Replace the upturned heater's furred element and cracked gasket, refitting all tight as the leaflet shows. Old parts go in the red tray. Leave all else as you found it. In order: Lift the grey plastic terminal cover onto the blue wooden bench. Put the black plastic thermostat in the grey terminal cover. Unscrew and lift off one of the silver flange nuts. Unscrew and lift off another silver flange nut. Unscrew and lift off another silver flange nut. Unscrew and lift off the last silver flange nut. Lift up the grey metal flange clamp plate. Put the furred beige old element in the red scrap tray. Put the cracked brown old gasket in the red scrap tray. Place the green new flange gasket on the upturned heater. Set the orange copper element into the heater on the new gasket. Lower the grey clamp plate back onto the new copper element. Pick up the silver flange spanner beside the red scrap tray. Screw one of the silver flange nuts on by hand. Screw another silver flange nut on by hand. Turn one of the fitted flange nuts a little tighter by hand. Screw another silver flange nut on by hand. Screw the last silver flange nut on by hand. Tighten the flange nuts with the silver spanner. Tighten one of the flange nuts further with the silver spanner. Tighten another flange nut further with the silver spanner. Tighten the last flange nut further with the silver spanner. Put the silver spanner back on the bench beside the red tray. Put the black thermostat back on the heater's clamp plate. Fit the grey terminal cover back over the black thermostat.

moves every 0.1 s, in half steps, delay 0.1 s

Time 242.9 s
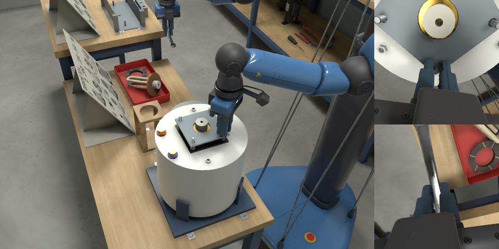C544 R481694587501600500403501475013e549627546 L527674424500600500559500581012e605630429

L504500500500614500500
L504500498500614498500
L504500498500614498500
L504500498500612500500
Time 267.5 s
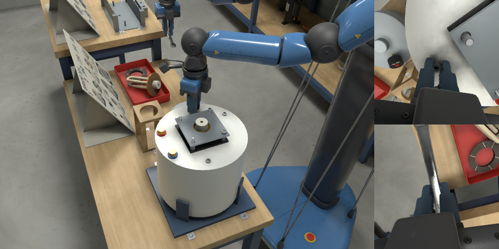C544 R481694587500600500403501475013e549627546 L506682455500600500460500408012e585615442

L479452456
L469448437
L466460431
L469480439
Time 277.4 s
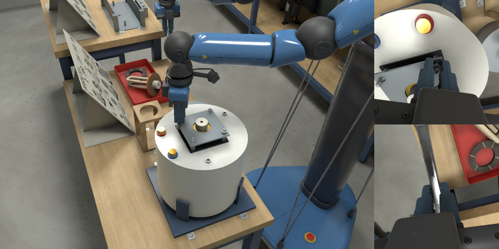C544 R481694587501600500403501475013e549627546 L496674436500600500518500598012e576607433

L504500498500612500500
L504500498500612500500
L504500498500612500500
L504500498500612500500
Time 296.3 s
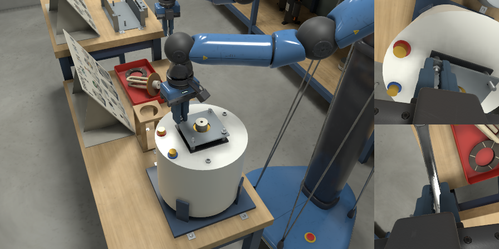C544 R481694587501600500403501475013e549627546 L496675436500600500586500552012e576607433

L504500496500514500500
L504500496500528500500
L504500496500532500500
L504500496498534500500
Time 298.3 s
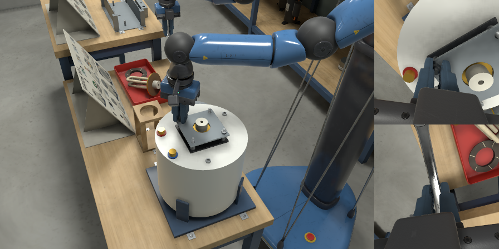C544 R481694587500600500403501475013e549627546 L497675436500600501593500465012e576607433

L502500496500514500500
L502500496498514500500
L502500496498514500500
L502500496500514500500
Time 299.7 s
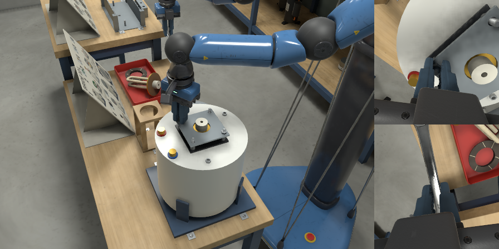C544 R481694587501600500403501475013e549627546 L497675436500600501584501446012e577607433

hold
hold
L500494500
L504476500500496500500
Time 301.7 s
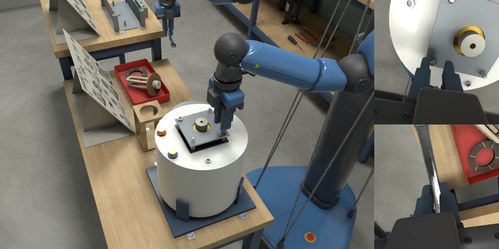C544 R481693587500600500403501475013e549627546 L526669424500600500447500585021e603629429

L506532498
L502520500
L500508500500500500479
L500502500
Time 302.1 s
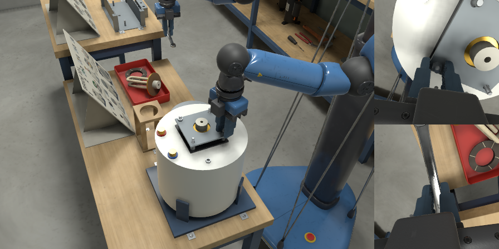C544 R481694587500600500403501475013e549627546 L527675424500600500437500578021e606630429

hold
hold
L502500500
hold
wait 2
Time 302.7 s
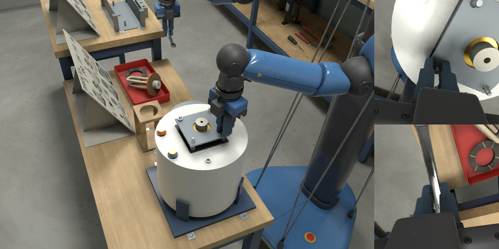C544 R481694587501600500403501475013e549627546 L527675424500600500437500577012e606630429

L502500500500516500500
L502500500500530500500
L502500500500534498500
L502500500500536498500
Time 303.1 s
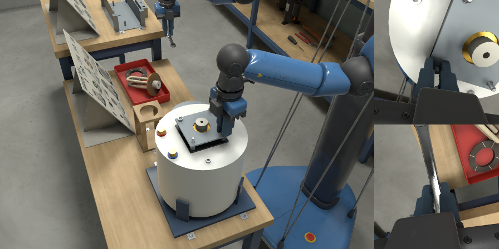C544 R481694587500600500403501475013e549627546 L527675424500600500449500586012e606630429

L502500500500536500500
L502500500500532500500
L502500500500524500500
L502500500500518500500
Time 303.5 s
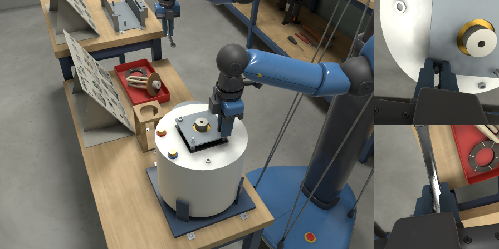C544 R481694587501600500403501475013e549627546 L527675424500600500471500596012e606630429

L502500500500514500500
L502500500500512500500
L502500500500512500500
L502500500500514500500
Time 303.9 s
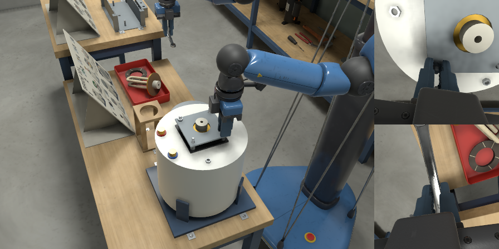C544 R481694587501600500403501475013e549627546 L527675424500600500481500598012e606630429

L502500500500522500500
L502500500500532500500
L502500500500536500500
L502500500500534498500
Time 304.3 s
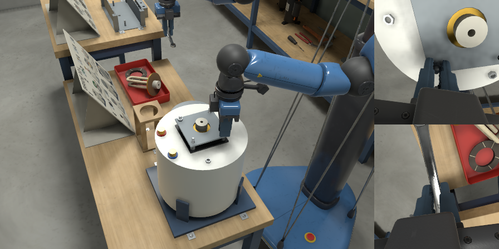C544 R481694587501600500403501475013e549627546 L527675424500600500500500600012e606630429

L502500500500524498500
L502500500500516500500
L502500500500514500500
L502500500500514500500
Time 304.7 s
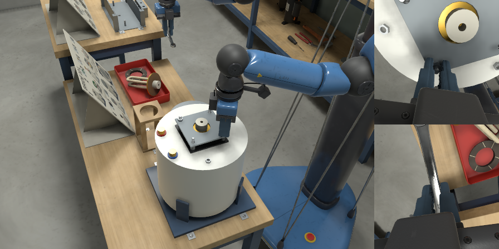C544 R481694587501600500403501475013e549627546 L527675424500600500516500599012e606630429

L502500500500512500500
L502500500500512500500
L502500502500514500500
L502500502500514500500
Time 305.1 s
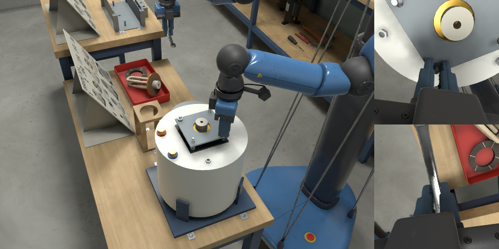C544 R481694587501600500403501475013e549627546 L527675424500600500525500597012e606630429

L502500500500512498500
L502500500500512498500
L502500500500514500500
L502500502500514500500
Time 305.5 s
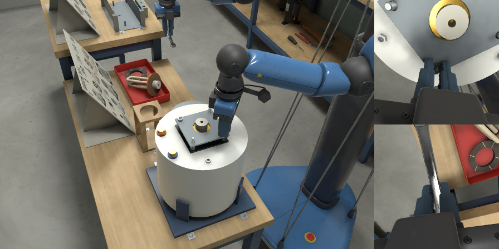C544 R481694587500600500403501475013e549627546 L527675424500600500533500594012e606630429

L502500502500512500500
L502500500500500500500
hold
hold
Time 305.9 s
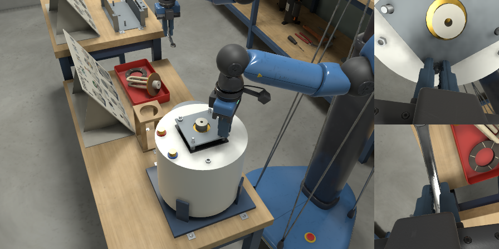C544 R481694587501600500403501475013e549627546 L527675424500600500537500593012e606630429

hold
hold
L502500500500498500510
L502500500500498500509
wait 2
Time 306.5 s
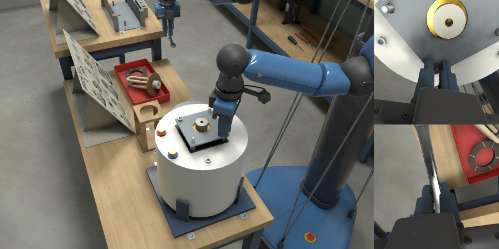C544 R481694587501600500403501475013e549627546 L527675424500600500536501593013e606630429

L500498500500498500506
L500482502500496500500
L500464508500492500500
L500466516500458500500
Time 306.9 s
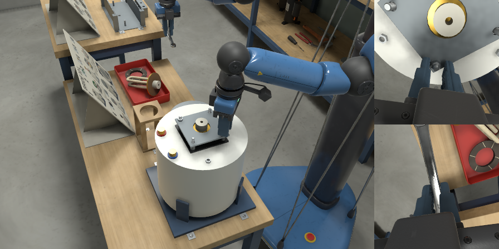C544 R481694587500600500403501475013e549627546 L527672424500600500534500594021e606630429

L502478522500416500500
L503488530500396500500
L505496538502392500500
L503500536502390500500
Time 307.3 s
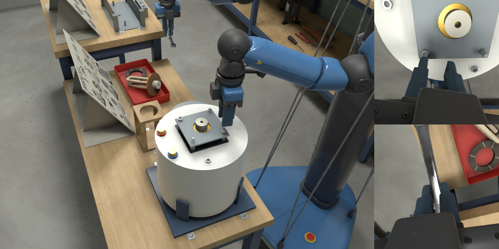C544 R481694587500600500403501475013e549627546 L527668430500600499471500596026e605630430

L503502530500390500500
L503504528500390500500
L505506528502390500500
L505508528502392500500
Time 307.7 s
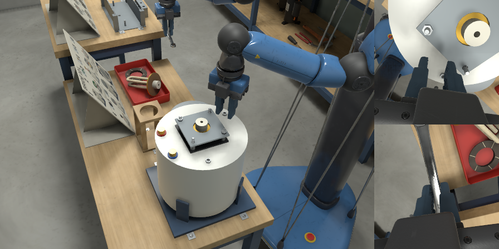C544 R481694587500600500403501475013e549627546 L528669437500600500409500542026e606630433

L503508530500390500500
L503508530500390500500
L503508528500392500500
L505508526500390500500
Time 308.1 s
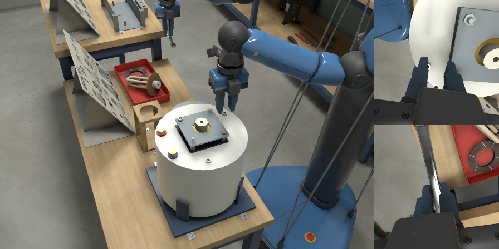C544 R481694587500600500403501475013e549627546 L529671443500600500408500460026e606630435

L502508522500392500500
L502512522500420500500
L503514524500454500500
L502512518502478500500
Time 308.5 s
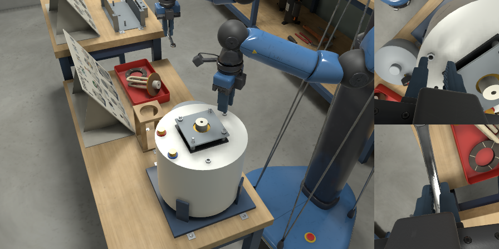C544 R481694587500600500403501475013e549627546 L529673449500600500454500411026e607630437

hold
L502500500500500500500
hold
L500500500500500500497
L500522500
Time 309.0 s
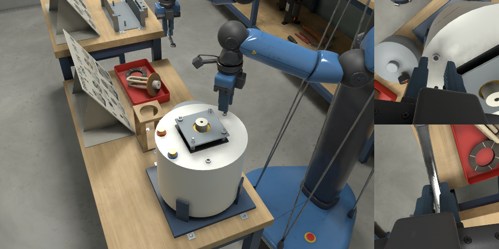C544 R481694587500600500403501475013e549627546 L529674450500600500460500409026e607630438

L502546500
L502540500
L500516500
L500504500500498502500
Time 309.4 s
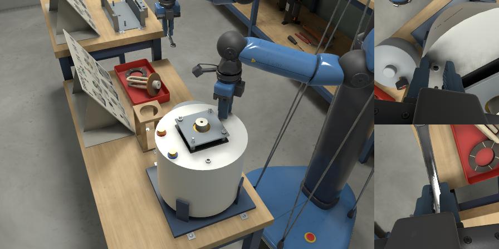C544 R481694587500600500403501475013e549627546 L530682450501600500460501408023e608631437

hold
L500498500500500500500
L500498500500500500477
hold
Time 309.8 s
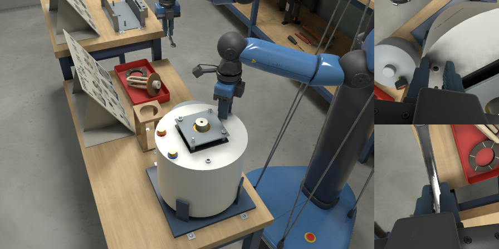C544 R481694587500600500403501475013e549627546 L529682451500600500460500408023e608631437

hold
hold
hold
hold
L498472498
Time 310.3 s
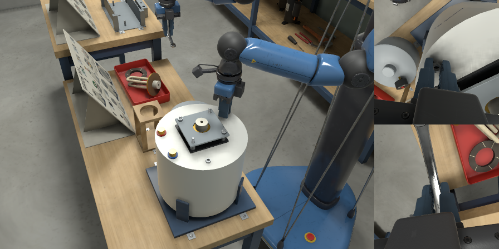C544 R481694587500600500403501475013e549627546 L529682451500600500461500408012e608631437

L492446496
L482442492500502500500
L472452487
L460472479
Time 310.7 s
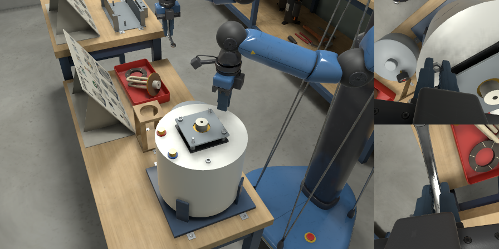C544 R481693587500600500403501475013e549627546 L527673450500600500460500408012e605629437

L453490477
L464500483
L480506490
hold
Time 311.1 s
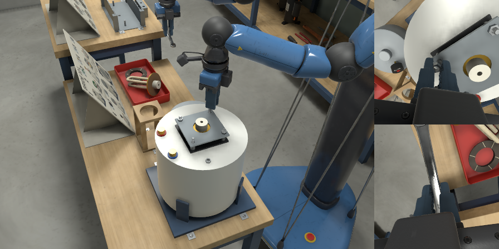C544 R481694587500600500403501475013e549627546 L518669445500600500460501408012e597625437

L500500498
hold
hold
hold
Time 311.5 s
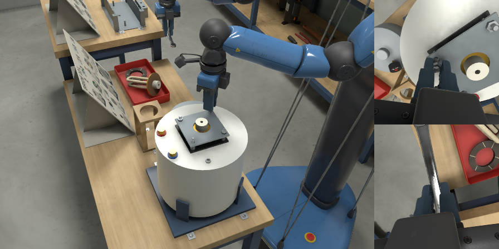C544 R481693587500600500403501475013e549627546 L518670445500600500460500408012e596624436

L500504500
L500508502
L502508502
L502508500
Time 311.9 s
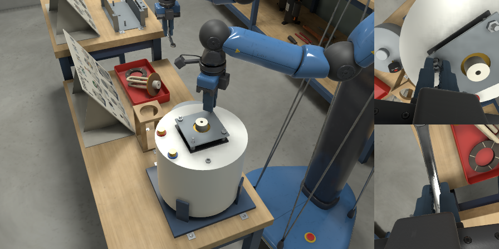C544 R481694587501600500403501475013e549627546 L517671445500600500460500408012e596624436

L500510500
L500508500
L500508500
L500508500
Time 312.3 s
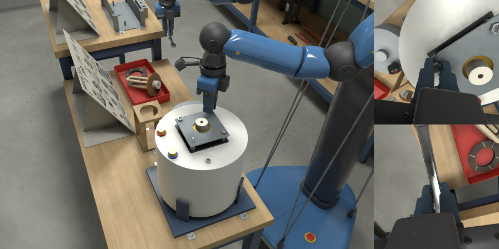C544 R481694587500600500403501475013e549627546 L518673445500600500460500408012e597625436

L500498500
hold
hold
hold
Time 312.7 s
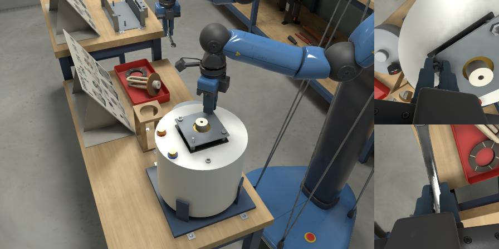C544 R481694587500600500403501475013e549627546 L518673445500600500460500408012e597625436

hold
hold
L500500500500550500500
L498500500500598500500
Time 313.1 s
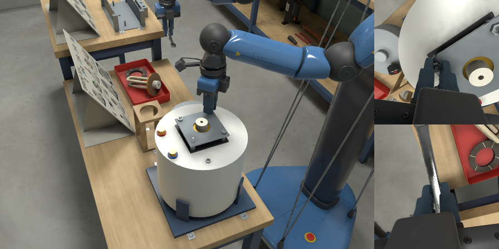C544 R481693587500600500403501475013e549627546 L518673445500600500460500408012e597625436

L498502500500614500500
L498502500500614500500
L498502500500614500500
L498502500500616500500
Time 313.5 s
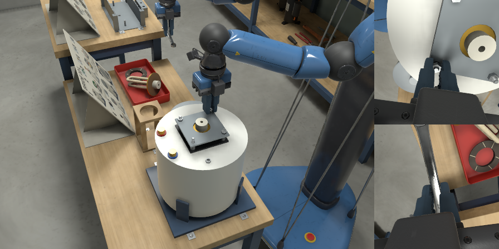C544 R481693587500600500403500475013e549627546 L518673445500600500406500467012e596624437

L498502500502616500500
L498502500502614500500
L498502500500616500500
L498502500500616500500
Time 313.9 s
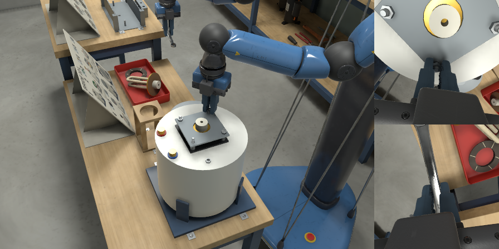C544 R481693587500600500403500475013e549627546 L518673445500600500415500552012e596624436

L498502500502614500500
L498502500502614500500
L498502500500616502500
L498502500502616502500
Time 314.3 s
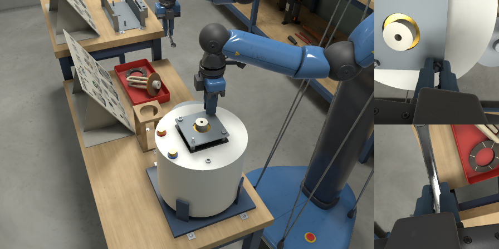C544 R481693587500600500403500475013e549627546 L518673445501600500487500599012e596624437

L498502500502616500500
L498502500500614500500
L498502500500614502500
L498502502502616500500
